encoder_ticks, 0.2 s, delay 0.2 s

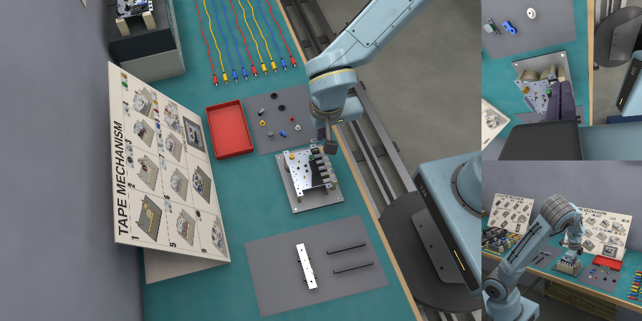R joints -104 -35 -112 121 -58 61 89, 424 -173 92, 0 0 -100, -100 -2 0, 1. Torso joints 380. Camera 622 276 791, 0 -52 -85, -97 19 -12
868,1655,779,3429,1385,2747,3061,1,380

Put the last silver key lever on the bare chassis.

849,1652,775,3441,1382,2732,3091,0,380
